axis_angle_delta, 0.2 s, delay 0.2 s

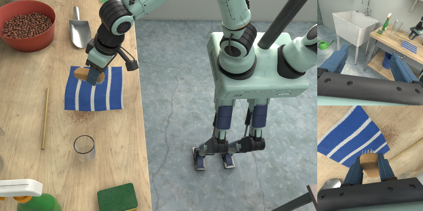R 96 -671 110, -1 -30 -95, 87 -46 14, 35. L 243 87 292, 44 -86 -25, -88 -47 6, 94. Camera 620 -605 722, -55 15 -82, 11 99 10

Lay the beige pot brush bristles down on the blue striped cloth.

right position: -4.0 0.6 -6.8; rotation: -0.52 0.69 0.50 18.6; gripper: 2.6
left position: 0.0 0.0 0.0
